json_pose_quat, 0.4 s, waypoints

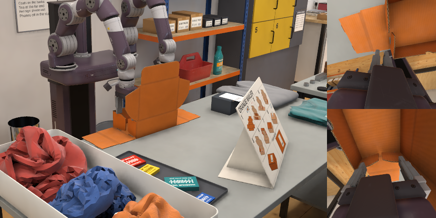R 427 -130 89, 1 0 -100, 100 -5 1, 93. L 402 132 114, -1 -1 -100, -43 -90 1, 13. Base. Camera 1691 -1250 731, -64 68 -34, 72 69 3
{"right": {"position": [0.427, -0.130, 0.089], "rotation": [0.005, 0.725, 0.689, 0.004], "gripper": 0.093}, "left": {"position": [0.402, 0.132, 0.114], "rotation": [0.005, 0.975, -0.221, -0.002], "gripper": 0.013}, "base": [0.000, 0.000, 0.000]}

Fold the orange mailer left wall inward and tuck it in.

{"right": {"position": [0.424, -0.131, 0.079], "rotation": [-0.003, 0.725, 0.689, -0.002], "gripper": 0.094}, "left": {"position": [0.431, 0.218, 0.088], "rotation": [0.001, 0.999, -0.038, -0.002]}}
